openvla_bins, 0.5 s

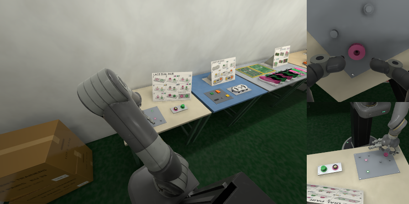R -127 182 864, 0 72 70, 97 18 -19, 37, tips 0 -31 158, 30 125 157, 0 29 160, -30 125 157. Camera 777, 0 -72 -70

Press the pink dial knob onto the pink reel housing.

128 142 141 128 128 128 62 128 128 128 128 128 128 128 128 128 128 128 128
